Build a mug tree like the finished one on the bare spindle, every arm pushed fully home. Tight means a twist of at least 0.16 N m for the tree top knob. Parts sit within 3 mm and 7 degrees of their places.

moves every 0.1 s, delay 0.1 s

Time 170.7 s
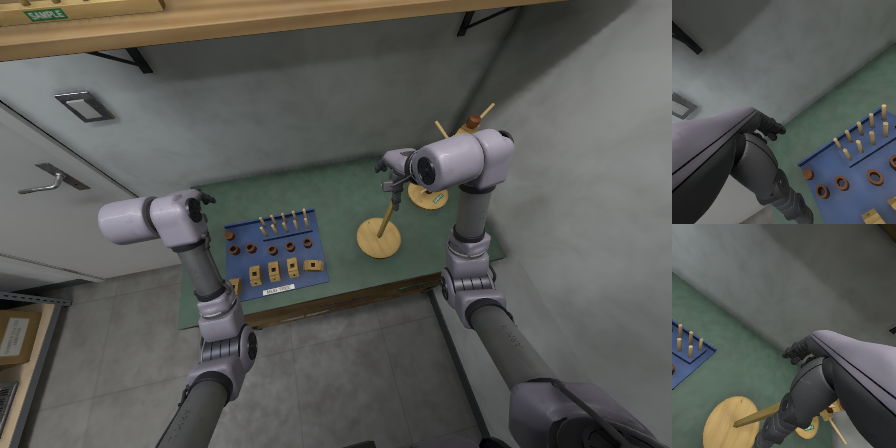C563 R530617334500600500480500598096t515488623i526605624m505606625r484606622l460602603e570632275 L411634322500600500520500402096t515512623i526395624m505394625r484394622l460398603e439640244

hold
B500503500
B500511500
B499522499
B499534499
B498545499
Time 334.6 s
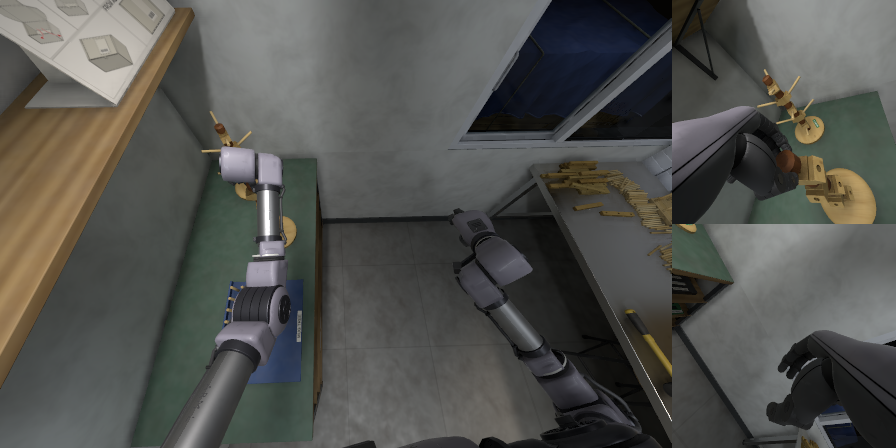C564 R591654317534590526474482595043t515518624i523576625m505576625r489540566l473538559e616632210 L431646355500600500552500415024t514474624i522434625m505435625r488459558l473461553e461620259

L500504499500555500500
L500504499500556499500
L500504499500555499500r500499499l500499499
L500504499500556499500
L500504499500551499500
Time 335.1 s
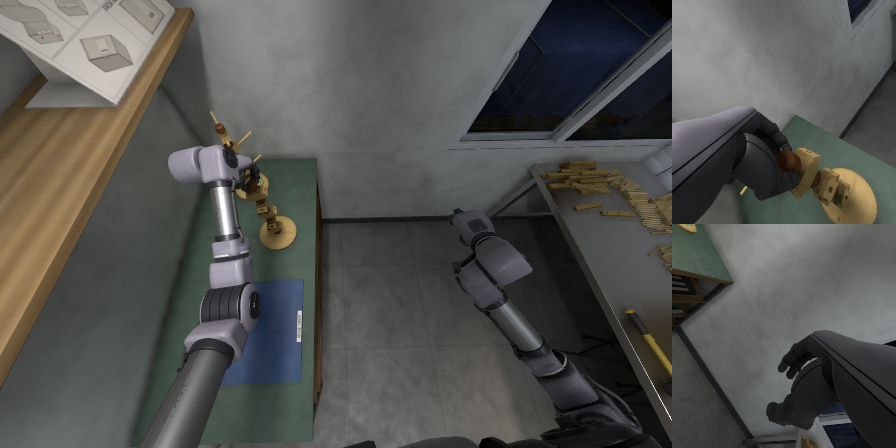C564 R591654317534590526474482595043t515518624i523576625m505576625r489540566l473538559e616632210 L431646355499600500459500409024t515474624i522434625m505435625r488458556l472460551e445621260

L500504499500545499500
L500504499500540500500t503472491i499514496m500512495
L500501499500527500500t501488497i500506498m500505498
L500499499t499500500i500499500m500500501
L500499499499490499500t499501500m500499500
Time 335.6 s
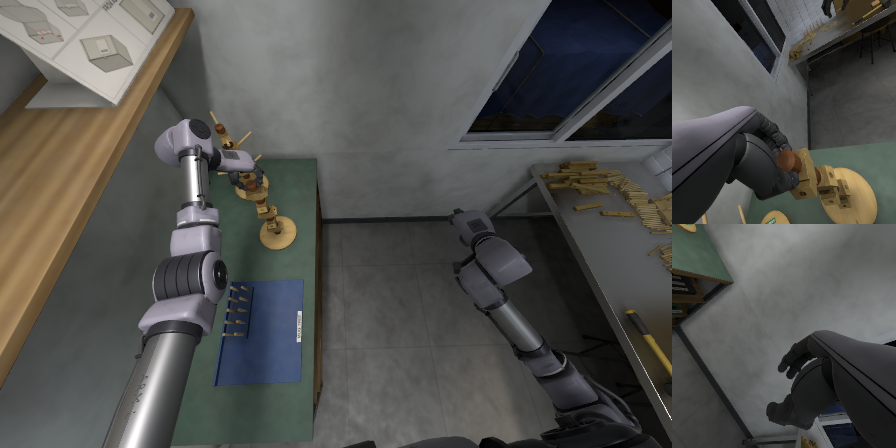C564 R591654317534590526474482595043t515518624i523576625m505576625r489540566l473538559e616632210 L431646355499600500412500452025t515475624i522433625m505435625r488457556l472460551e434601270

L500499499500473499500
L500500499500462500500t500501500i500499500m500500499
L500500499500454500500t501502500i500498500m500499499
L500500500500448500500t501504500i500496500m500497500
L500501500500444500500i500496500m500496500
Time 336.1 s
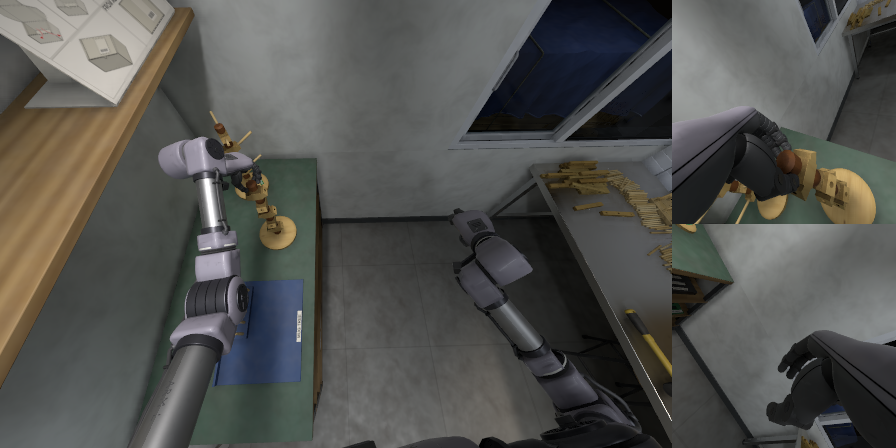C564 R591654317534590526474482595043t515518624i523576625m505576625r489540566l473538559e616632210 L431645355500600500453500412031t514477625i522430626m505432625r488457556l472460551e440616263

L501501500500443500500i500498500
L501500501500443501500t500500499i500501500r500501503l500501502
L501500500499443501500t500499500r500501505l501502505
L501500501499443501500t500498500r500501505l501503506
L500500501500442501500i500502500m500502500r500502508l500502507
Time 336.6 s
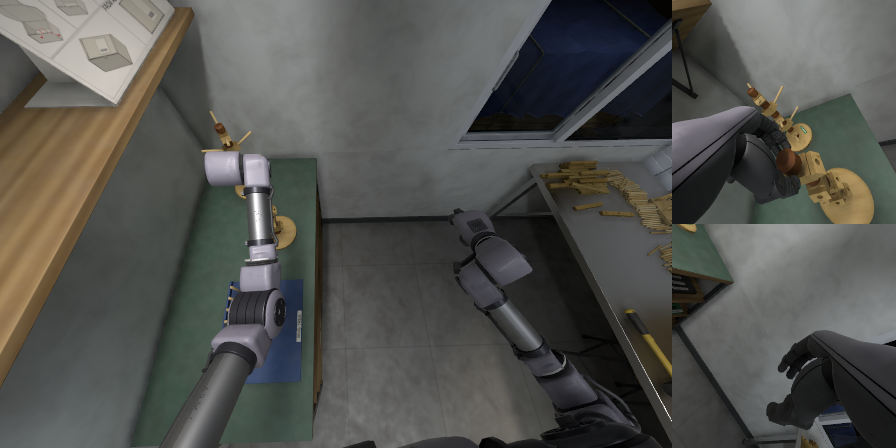C564 R591654317534590526474483595043t515518624i523576625m505576625r489540566l473538559e615632210 L431646354501600500549499413035t515479624i523429626m505429626r488458559l473461554e458623258

L501499501500443501500t500496500i500505500m500505500
L501499501499446501500t500495500i499506500m500505500
L500499501499462501500t500495500i500501500m500506500
L499499500500483501500t500499500i500502500m500501500
L500501499t501490498i500506498m500505498r500500499l500500499
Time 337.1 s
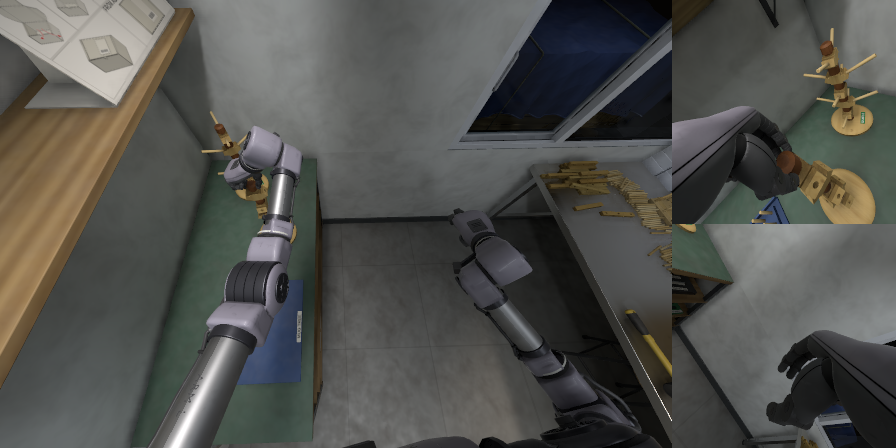C564 R591654317534590526474482595043t515518624i523576625m505576625r489540566l473538559e616632210 L431646355500600500598500478028t515476625i522432626m505433626r489460566l473463560e462606268

Lt502480494i499512497m500508496r500500497l500500497
Lt502477493i499513496m500510496
L501502500499506500500t503476493i499514496m500511496r500500497
L501504500499515500500r500500497l500500498
L501505499500530500500t503475492i499515496m500511496l500500498
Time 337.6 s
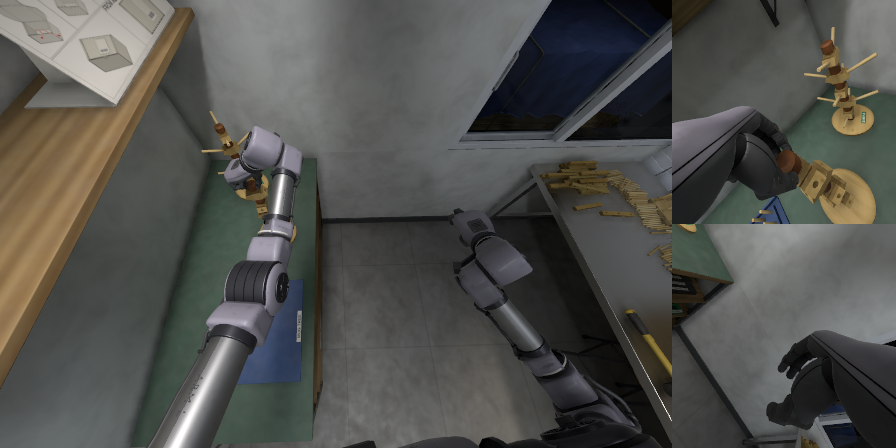C564 R591654317534590526474482595043t515518624i523576625m505576625r489540566l473538559e616632210 L431646355500600500597500474024t515474624i522434625m505435625r489460563l473463557e462606268

L501505499500544500500t503472490i499516495m500512495r500500497l500500498
L500505498500552500500t504469489i499517495m500513495r500500497l500500498
L500504499500554500500l500499498
L500504499500554500500r500499498l500499498
L500505499500556500500r500499498l500499498
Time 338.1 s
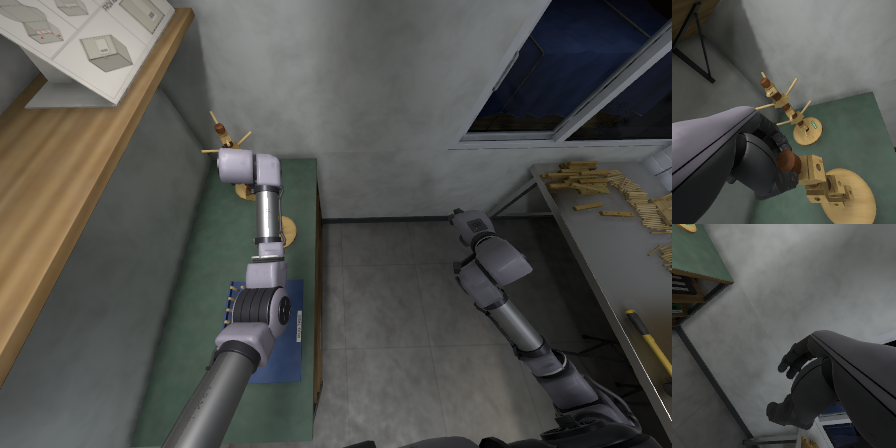C564 R591654317534590526474482595043t515518624i523576625m505576625r489540566l473538559e616632210 L431646355500600500549500413024t515473624i522434626m505435625r489460558l473462553e461621259

L501504499500556500500
L501504498500556500500
L500504499500555499500r500499499l500499499
L500504499499555499500
L500504499500550499500
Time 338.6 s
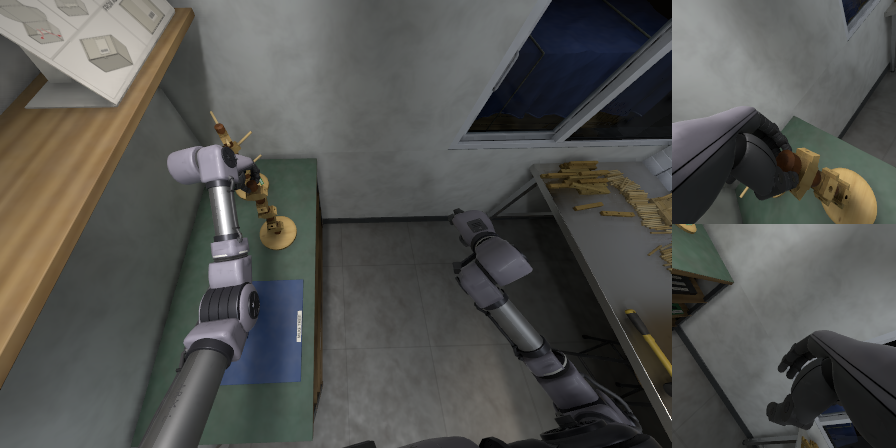C564 R591654317534590526474482595043t515518624i523576625m505576625r489540566l473538559e616632210 L431646355499600500457500410024t515474624i522434626m505435625r488459556l473461551e445621260

L500504499500543499500r500498499l500499499
L500504499500537499500t502474491i499515496m500511496r500499500
L500502499500526500500t501489497i499506498m500505498
L500500498500510500500t500501500i500499500m500499500r500501501l500501501
L500500499500490500500r500501500
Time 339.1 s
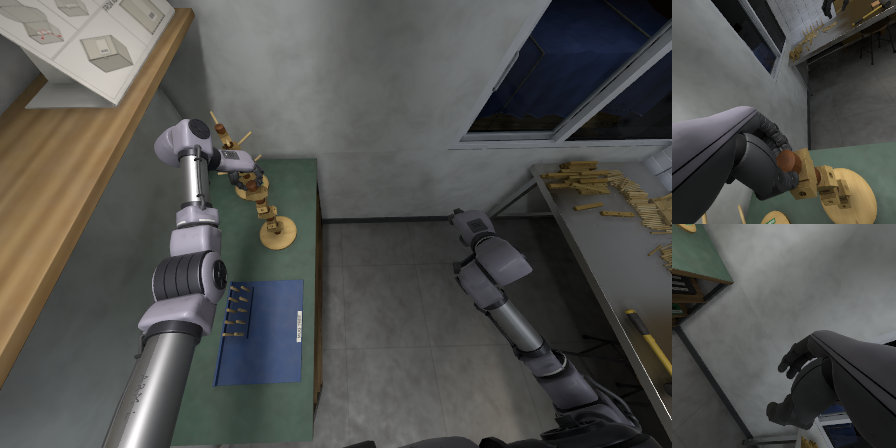C564 R591654317534590526474482595043t515518624i523576625m505576625r489540566l473538559e616632210 L431646355500600500412500452025t515474624i522433626m505435625r488457556l472460550e434601270

L500500499500473500500m500499500
L501500499500462500500t500501500i500499500
L500500499500454500500t500502500i500498500m500499500
L500500500500448500500t500504500i500496500m500497500
L500501500500444500500t500503500i500497500m500497499
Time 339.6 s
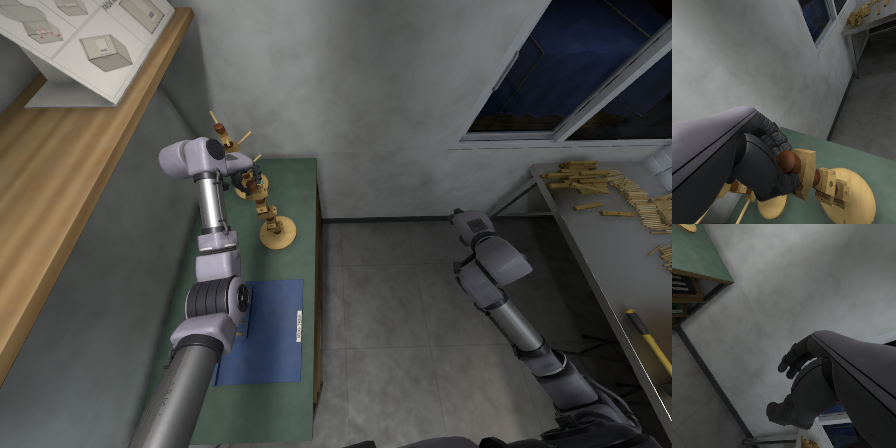C564 R591654317534590526474482595043t515518624i523576625m505576625r489540566l473538559e616632210 L431646355500600500453500412031t515477624i523430626m505432626r488458556l473461551e440616262

L501500500500443500500
L500500500500441500500
L501500501500442501500t500499500r500501505l500501503
L501501501499442501500i500501500r500502506l500501505
L501500501499443501500t500498500i500503500m500500501r500502509l500501508
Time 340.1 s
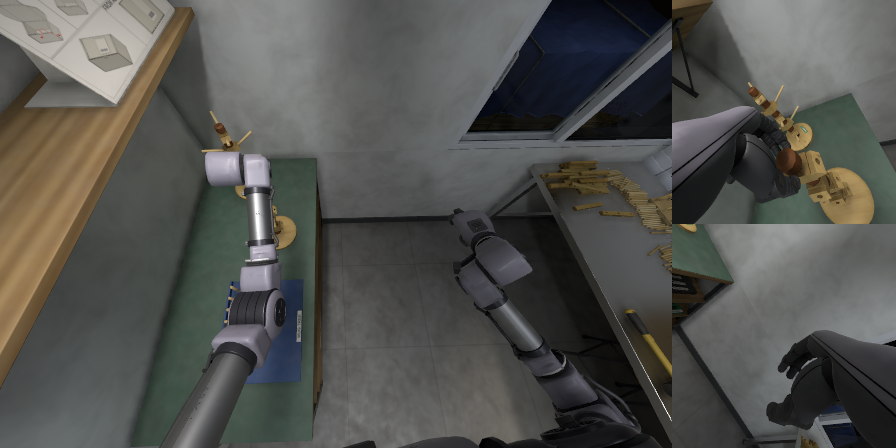C564 R591654317534590526474483595043t515518624i523576625m505576625r489540566l473538559e616632210 L431646354501600500550499413035t515479624i523428626m505429625r488459558l473462553e458623258

L501499501500444501500t500495500i499507500m500504501
L501499502500447501500t500495500i499507499r500500504
L500499501499462501500t500495500i500502499m500505500
L499499499499482501500t500501500m500506500
Lt501496499i500504499m500503499
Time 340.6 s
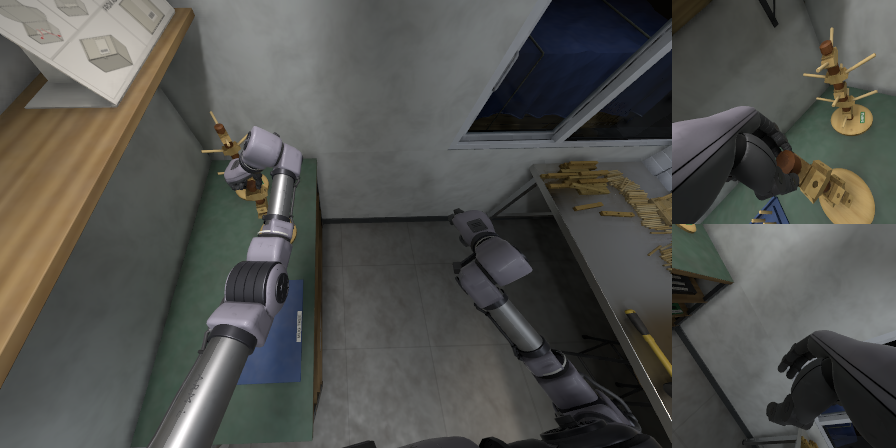C564 R591654317534590526474482595043t515518624i523576625m505576625r489540566l473538559e616632210 L431646355500600500598500478028t515476625i522432625m505432626r489460566l473462560e462607268

Lt502483496i499510498m500507497r500500498l500500498
L501500500500501500500t502475493i499514497m500509496r500500497
L501502500500507500500m500509496l500500497
L501504500500515500500i499514496r500500497
L501505500500529500500t503477493i499515496m500510496r500500497l500500498
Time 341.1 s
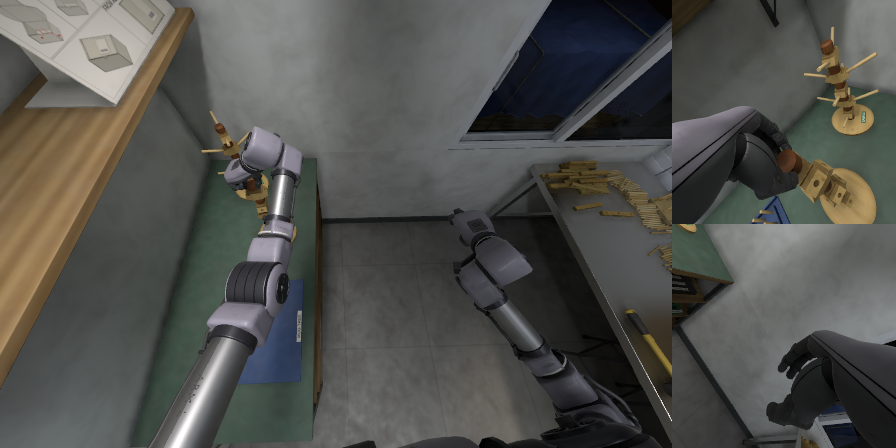C564 R591654317534590526474482595043t515518624i523576625m505576625r489540566l473538559e616632210 L431646355500600500596500474025t514474624i522433626m505435625r489460563l473462557e462607268

L501505500500544500500t503473491i499516495m500511496l500500498
L501505499500552500500t504470489i499518495m500512495r500500497l500500498
L500505498500555500500t504469488i498518494m500513494l500500498
L501505499500555500500r500499497l500499498
L501505499500556500500l500499498
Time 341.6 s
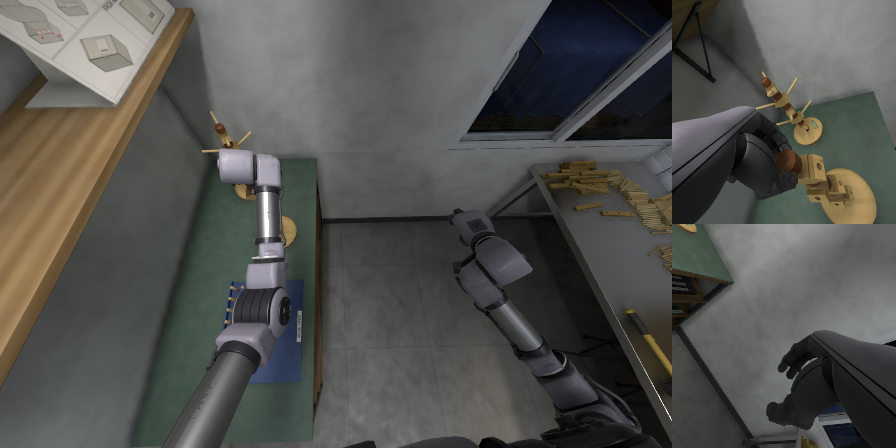C564 R591654317534590526474482595043t515518624i523576625m505576625r489540566l473538559e616632210 L431646355500600500549500413024t514473624i522433626m505435625r489460559l473462554e461621258

L501504499499556500500
L501504499499555500500m500513495r500499499l500499498
L501504499499556499500
L501504498500554499500
L501504498500549499500t505470489r500499499l500499499
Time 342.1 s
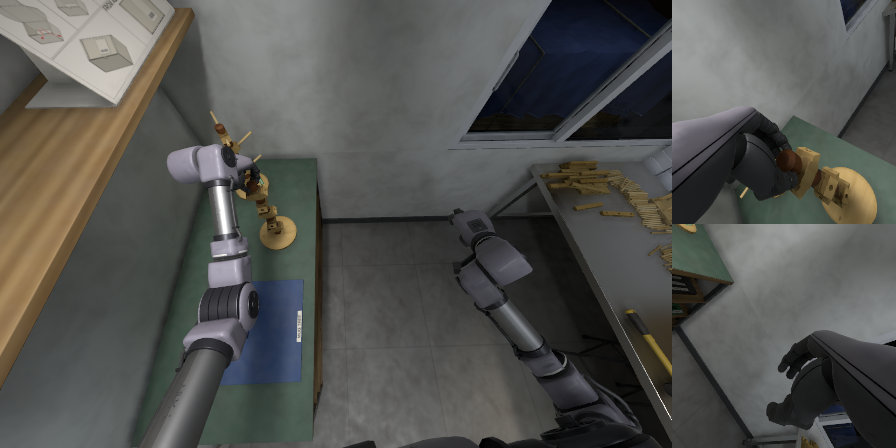C564 R591654317534590526474482595043t515518624i523576625m505576625r489540566l473538559e616632210 L431646355499600500456499410024t514473624i522433625m505435625r488458557l472461552e445620260

L501504498500543499500
L501504499499537499500t504474491i499516495m500511496
L501502498499525499500t502489497i499507498m500504498
L501500498t499500500i500499500m500499500r500501501l500501501
L501500498500490500500
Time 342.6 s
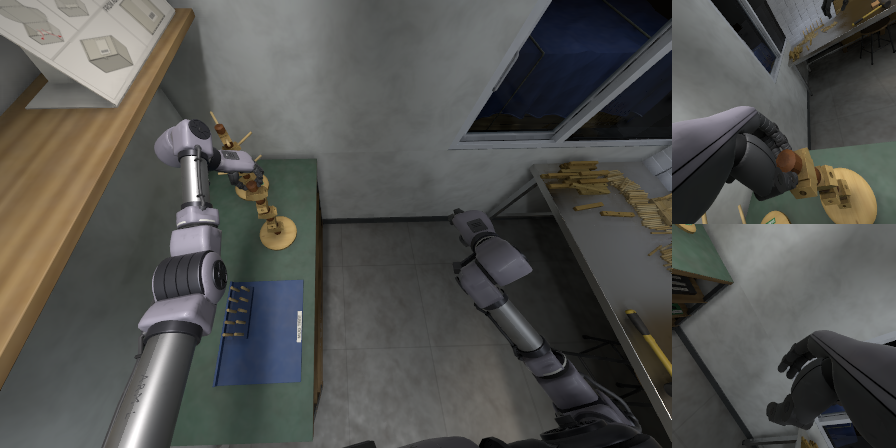C564 R591654317534590526474482595043t515518624i523576625m505576625r489540566l473538559e616632210 L431646355500600500412500452025t514474624i522433625m505435625r488458556l472460551e434601270

L500500499500472500500t499500500i500499500m500499500
L501500498500463500500t501500500i500499500m500499500
L500500499500468500500t501502500i500498500m500499500
L499500500500475500500t501504500i500496500m500497500
L499500501500480500500i500497500m500498499
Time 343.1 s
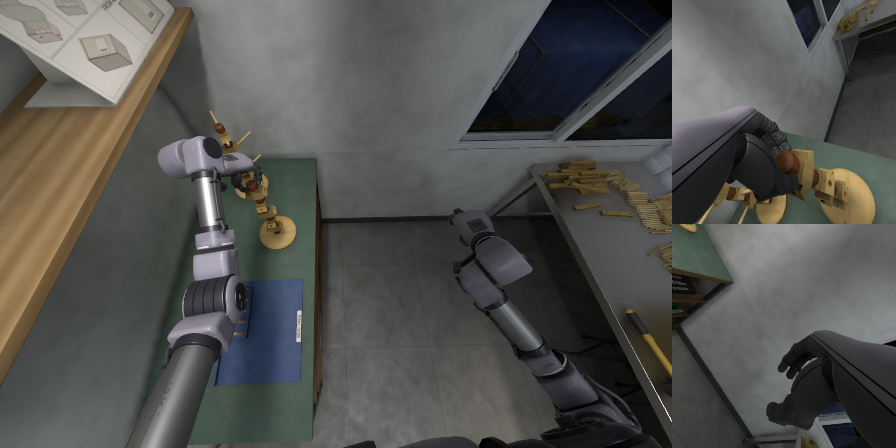C564 R591654317534590526474483595043t515518624i523576625m505576625r489540566l473538559e616632210 L431646354500600500443500418031t514476624i523430626m505431625r488458557l472461552e439616263

L500500500500481500500t500502500i500499500
L501500500500481500500r500500501l500500501
L501500500500479500500t501499500r500501504l500501504
L500500500500466500500m500500501r500501505l500501504
L500501500500452501500r500501506l500501504
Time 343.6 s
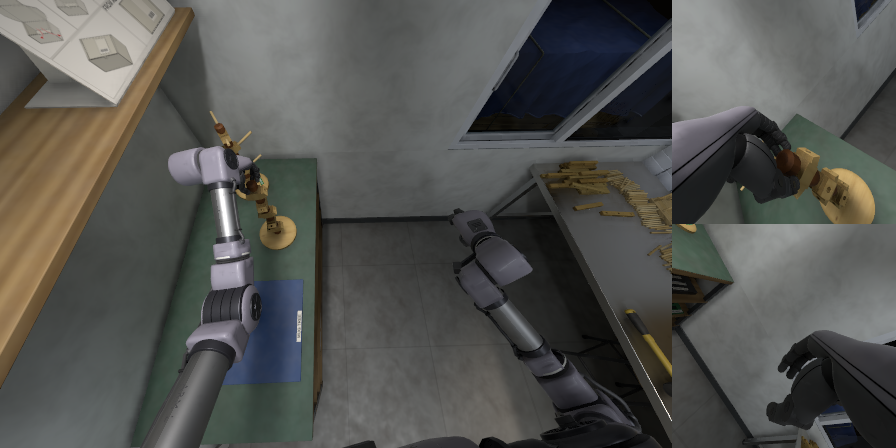C564 R591654317534590526474482595043t515518624i523576625m505576625r489540566l473538559e616632210 L431646354500600500477500403035t514479624i523429626m505429624r488459559l473461554e446621259

L501501500500444501500r500501505l500501504
L501500501500443501500t500499500
L500499501500443500500i500501500r500500502
L500499501500443501500t500498500i500503500m500502500l500500501
L501500501499443501500t500495500i499506500m500505500r500500501
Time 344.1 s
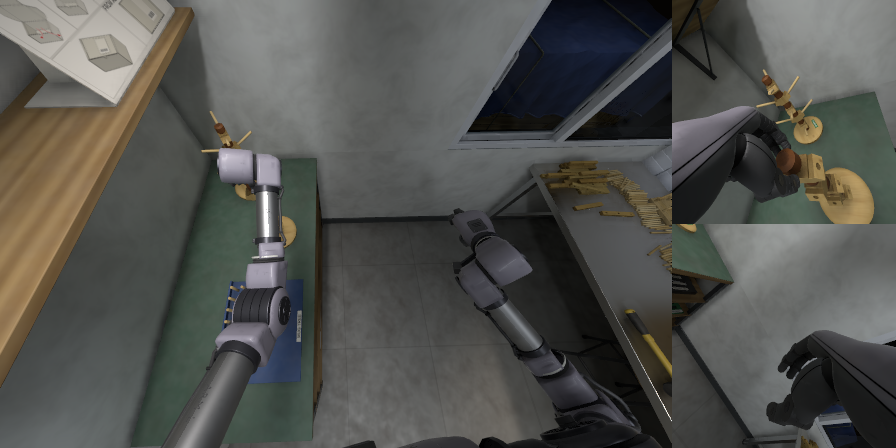C564 R591654317534590526474482595043t515518624i523576625m505576625r489540566l473538559e615632210 L431646354501600500568499426033t515478624i523429626m505429625r489460565l473462559e461621259

L501500501499448501500m500505500
L500499500500464501500t500496500i500501500m500503500
L499499499500484501500t501496499i500504499m500503499
Lt502483496i499510497m500507497r500499498l500500498
Lt503473491i499516495m500512495r500500497
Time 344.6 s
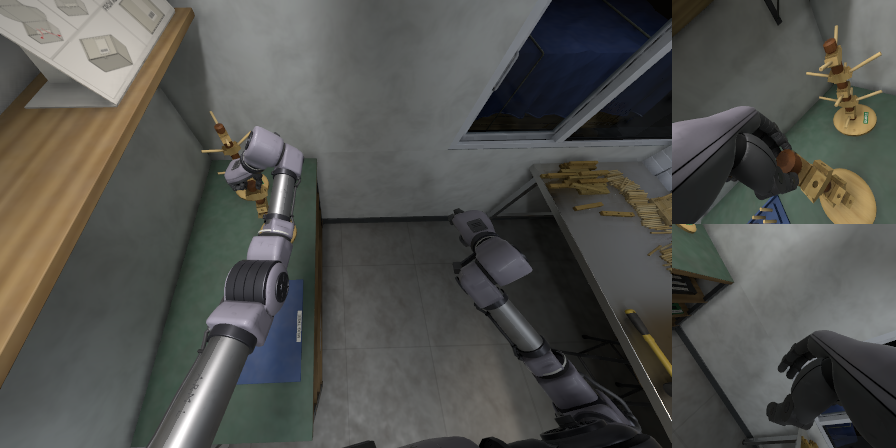C564 R591654317534590526474482595043t515518624i523576625m505576625r489540566l473538559e616632210 L431646354500600500598500479027t515475624i522432626m505433626r489460566l473462559e462606268

Lt503470488i499518494m500513494l500500497
L501502500500507500500t504469488i498519494m500514494r500500497
L501504500500516500500t504470489r500500497l500500498
L501504499500531499500t503477493i499515496m500510497l500500498
L501504499500545499500t503476492i499516496m500511496r500500497l500500498
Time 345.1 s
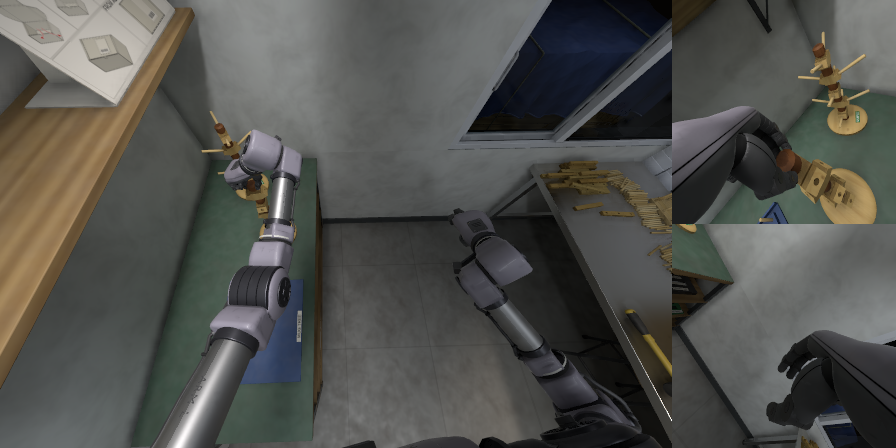C564 R591654317534590526474482595043t515518624i523576625m505576625r489540566l473538559e616632210 L431646355500600500594500465024t514473624i522433625m505435625r489460561l473462556e463609266

L500505498500553500500t503473490i499517495m500512495l500500498
L500505499500555500500t504470488i498519494m500514494r500499497l500499498
L501504499500555500500t504470489l500499498
L501504499500556500500m500513495r500499498l500499498
L501504499500555500500r500499498
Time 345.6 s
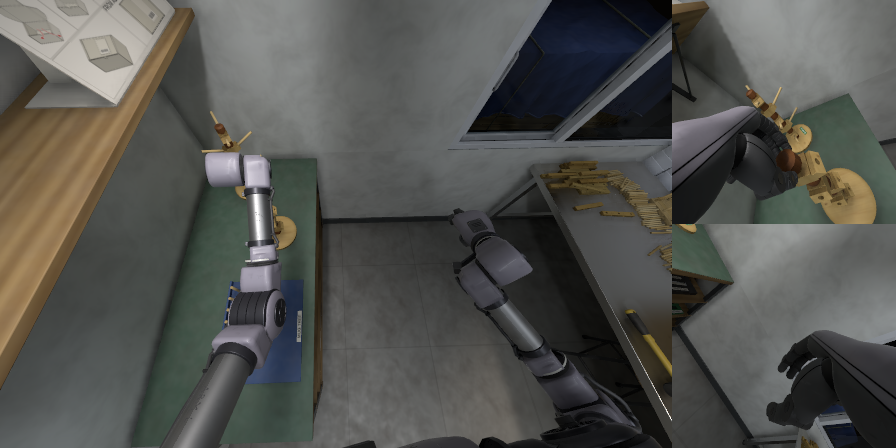C564 R591654317534590526474482595043t515518624i523576625m505576625r489540566l473538559e616632210 L431646355500600500529500404024t514473624i522433626m505435625r488459557l473461553e458623257

L501504499499555500500
L501504498499556499500r500499499l500499499
L500504498500554499500
L500504498500549499500
L500504498500542499500
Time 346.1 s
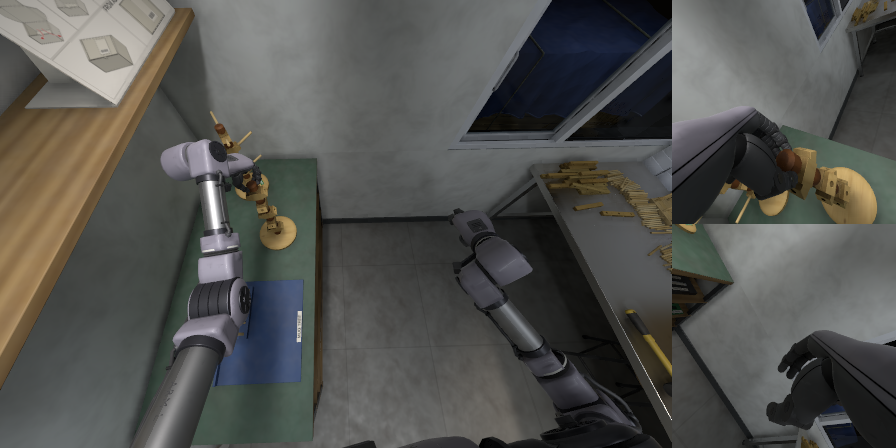C564 R591654317534590526474482595043t515518624i523576625m505576625r489540566l473538559e616632210 L431646355499600501439500421024t514473624i522433626m505435625r488458556l472460551e441617262

L501504499499536499500t504475492i499515496m500511496r500499500
L501502498499525499500t501490498i500506499m500504499
L501499498499509499500t499500500i500499500m500499500r500501500
L501499498500488500500t500501500r500501500
L500500499500470500500i500499500m500499500
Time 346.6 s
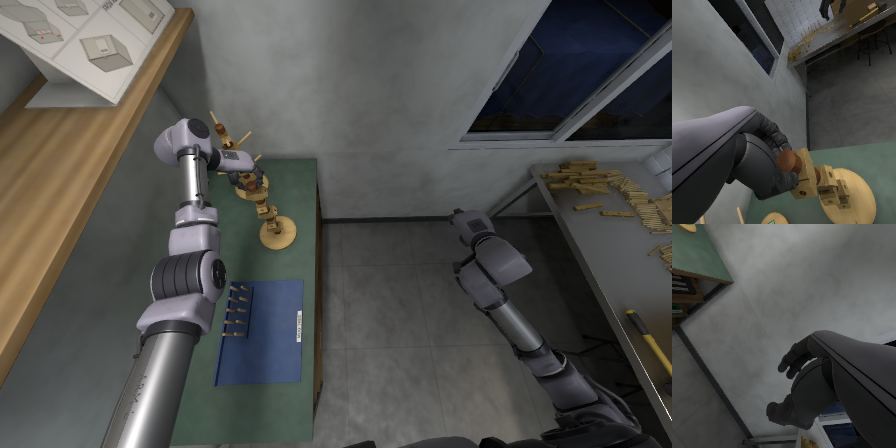C564 R591654317534590526474482595043t515518624i523576625m505576625r489540566l473538559e616632210 L431646355500600500413500451027t514474624i522431626m505433625r488458556l472460551e434600270

L501501499500459500500t501500500i500499500
L500500500500452500500t500502500i500497500m500499500
L500500500500447500500t500503500m500498499
L500500500500443500500
L500500500500443500500
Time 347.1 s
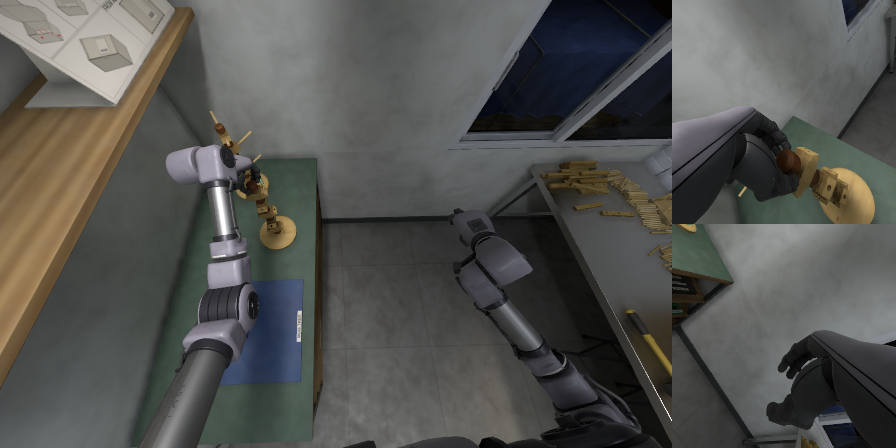C564 R591654317534590526474483595043t515518624i523576625m505576625r489540566l473538559e616632210 L431646354500600500475500403033t514477624i523428626m505430625r488458556l472460551e444621260

L501500501500442501500
L501500501500443501500r500501503l500501502
L501500501500443501500t501500500i500501500r500501505l500501504
L500499501499444501500t501497500i500504500m500501501r500502510l501502508
L501499501499443501500t501495500i499507500m500504501
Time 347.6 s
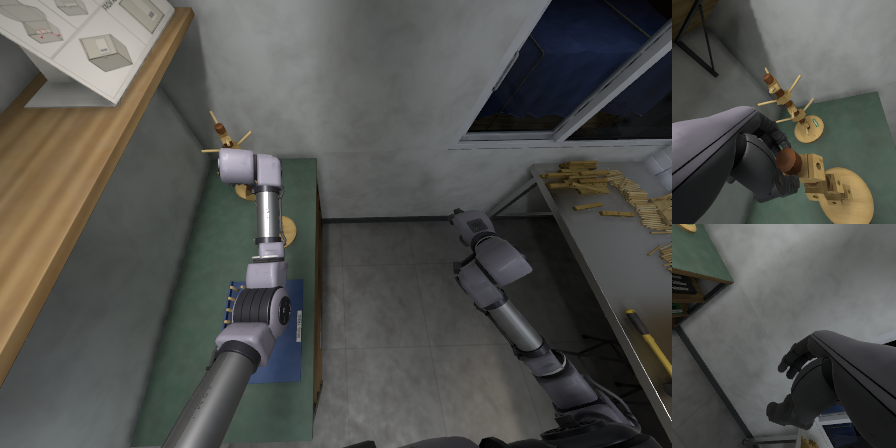C564 R591654317534590526474482595043t515518624i523576625m505576625r489540566l473538559e615632210 L431646354501600500569499427034t514478624i523428626m505429625r488459559l473461554e461621259

L501499501499447501500i499507499
L500499500500467501500t500496500i500501499m500505500l500500502
L500499500500487501500t501495499i500505499m500503499
Lt502483495i499510497m500507497r500499498l500500498
Lt503474491i499516496m500511495r500500497
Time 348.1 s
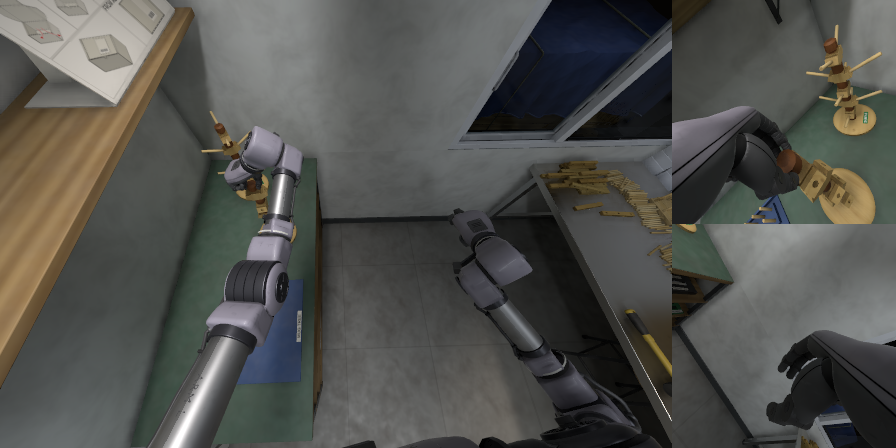C564 R591654317534590526474482595043t515518624i523576625m505576625r489540566l473538559e616632210 L431646354500600500598500480027t515475625i522432626m505433626r489460566l473463560e462606268

L500501500500502500500t502477493i499515496m500509496
L500502500500508500500t502479494i499514497r500500497l500500498
L501504499500517500500m500508497r500500497l500500498
L501505499500533500500l500500498
L501505499499546500500t503476492i499515496m500509497r500500497l500500498
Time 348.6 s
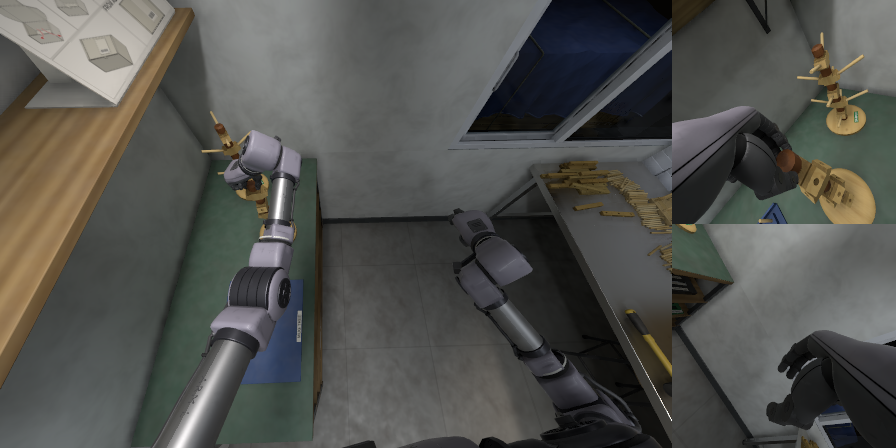C564 R591654317534590526474482595043t515518624i523576625m505576625r489540566l473538559e616632210 L431646355500600500593500464025t515473624i522433626m505434625r489460561l473463556e463610266

L500505498499553500500t503473491i499516495m500511496l500500498
L500504498500555500500t504470489i499518494m500512495r500499497l500499498
L500504499500555500500l500499498
L500504499500555500500r500499498l500499498
L500504499500556500500r500499498
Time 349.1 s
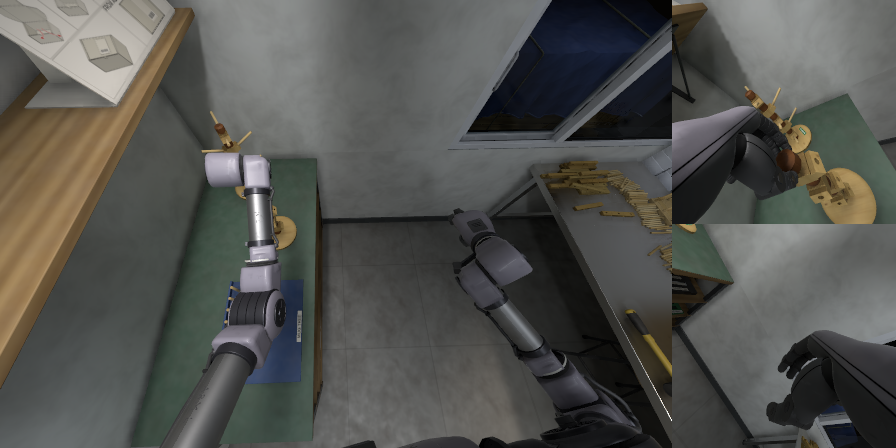C564 R591654317534590526474482595043t515518624i523576625m505576625r489540566l473538559e616632210 L431646355499600500527500404024t515473624i522433626m505434625r488459558l473462553e458623257

L500504499500555500500
L500504499499554499500r500499499l500499499
L500504499499554499500
L500504499500550499500
L500504499500544499500
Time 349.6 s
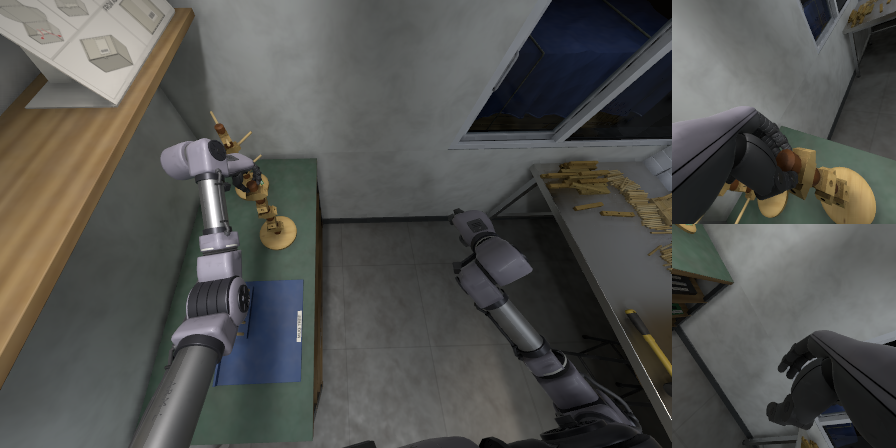C564 R591654317534590526474482595043t515518624i523576625m505576625r489540566l473538559e616632210 L431646355499600500437499422024t515473624i522433626m505435624r488458556l472461551e441617262

L500503499500535499500t502480494i499512497m500508497
L501501499500522499500t500495499i500503499m500502499
L501499499500503500500t500501500i500499500m500499500
L501499499499482500500
L501500499500467500500i500499500m500499500
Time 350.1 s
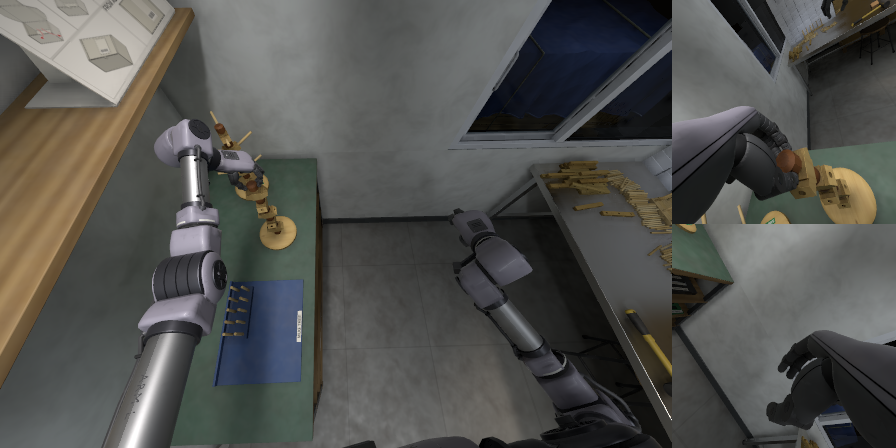C564 R591654317534590526474482595043t515518624i523576625m505576625r489540566l473538559e616632210 L431646355499600500414500449027t514475624i522432626m505433625r488458556l472461551e434601270

L500501499500457500500t501500500i500499500
L500500499500450500500t500503500i500497500m500497500
L500500500500445500500
L501500500500443500500m500498500
L500500500500442500500
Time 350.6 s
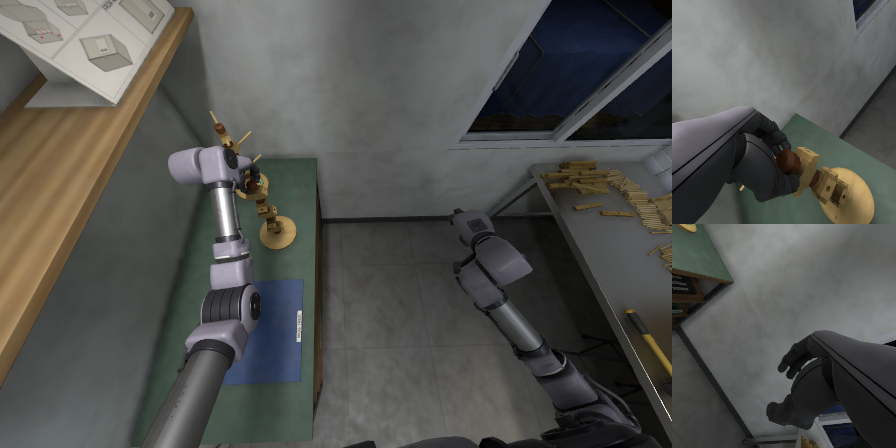C564 R591654317534590526474483595043t515518624i523576625m505576625r489540566l473538559e616632210 L431646354500600499481499402033t514477624i523428626m505430625r488458556l472461551e446621260

L500500501500443501500
L500500501500443501500m500501500r500501503l500501502
L501500501500443502500t501500500r500501505l500501504
L501500501499443501500t501496500i500505499m500503500r500502510l501502508
L501500501499443501500t501495500i499507499m500504500
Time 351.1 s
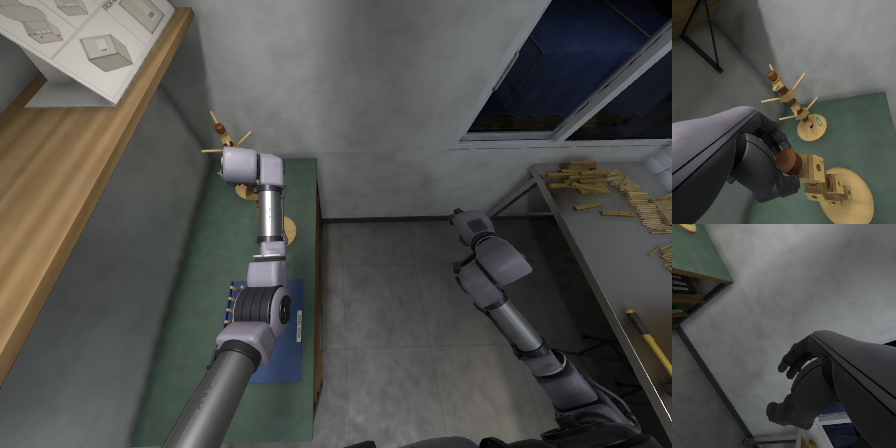C564 R591654317534590526474482595043t515518624i523576625m505576625r489540566l473538559e615632210 L431646354501600500573499432034t515478624i523428626m505430625r488459559l473462554e461620259

L500499501499453501500t500495500m500504500
L500499500500472501500t500496500i500499500m500505500
L500499499500490501500i500502500m500501500
Lt502484496i499507498m500506497r500500498l500499499
Lt503477493i499513497m500509496r500500497l500500497
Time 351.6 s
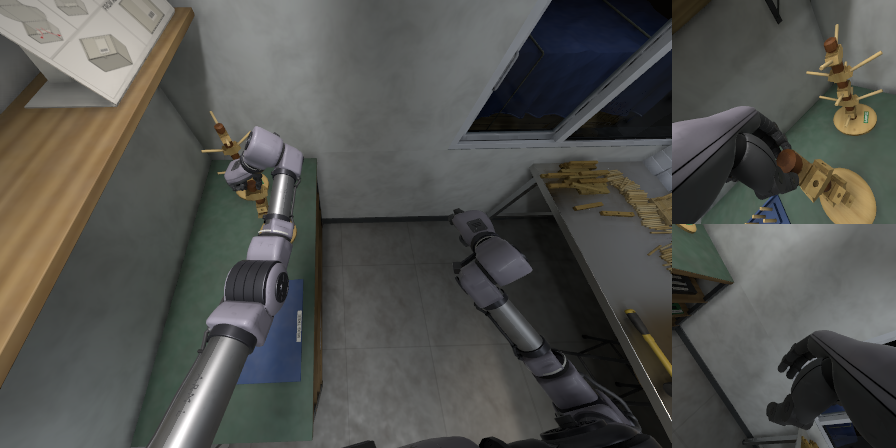C564 R591654317534590526474482595043t515518624i523576625m505576625r489540566l473538559e616632210 L431646354500600500598500479027t515475625i522431626m505433626r489460566l473463559e462606268

hold
Lt503478493i499514496m500510496r500500497l500500498
L500499501r500500497l500500498
Lm500509497l500500498
Lr500500497l500500498
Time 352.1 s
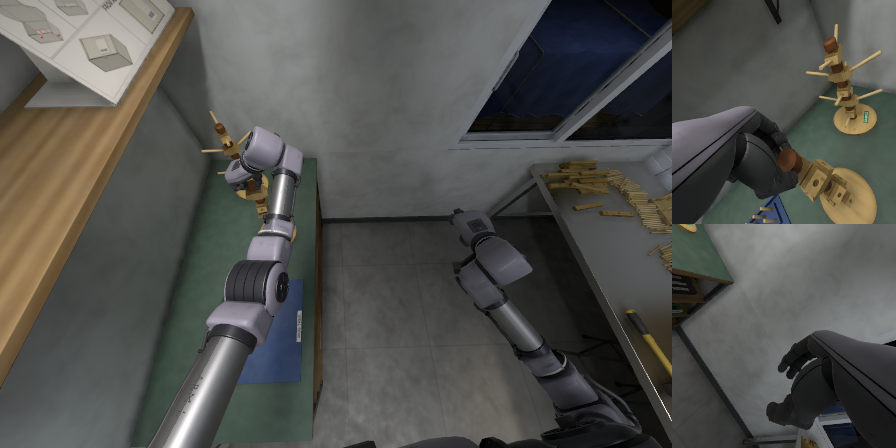C564 R591654317534590526474482595043t515518624i523576625m505576625r489540566l473538559e616632210 L431646354500600500598500479024t515473624i522432625m505435625r489460561l473462556e462606268

hold
Lr500499497l500499498
hold
L500501500500506500500
L501503500500515500500r500499498l500499498
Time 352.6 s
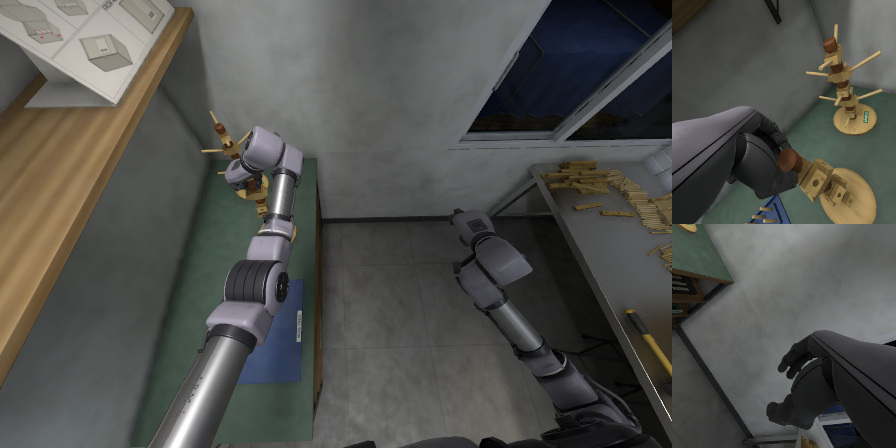C564 R591654317534590526474482595043t515518624i523576625m505576625r489540566l473538559e616632210 L431646354500600500598500478024t515473624i522432625m505435625r488459558l473462553e462606268

L501504500500530500500
L500504500500543499500t503476492i499515496m500510496r500499499
L500504499500552500500t503473490i499517495m500512495r500499499l500499499
L500504498500554500500t504470489i499518495m500513495
L500504499500555500500
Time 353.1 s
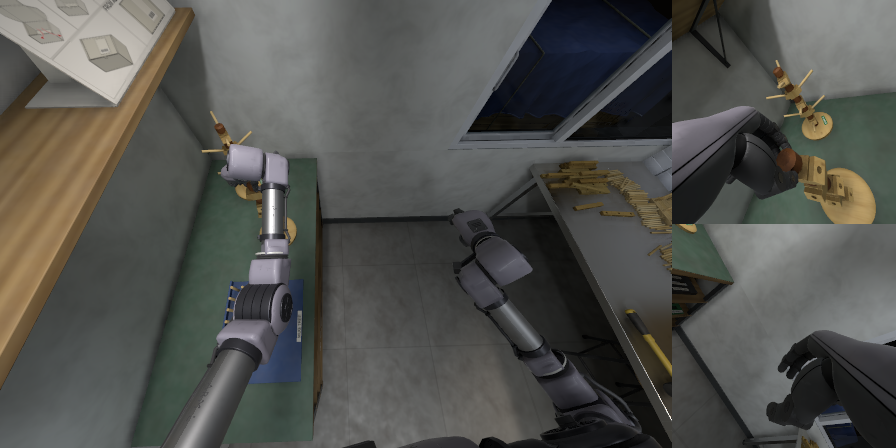C564 R591654317534590526474482595043t515518624i523576625m505576625r489540566l473538559e616632210 L431646355500600500565500424024t515472624i522432625m505435625r488458556l472460551e462619260

L500504500500556500500
L501503500500555500500t504470488
L501503500499555499500
L501504500499556499500
L500504499499555499500
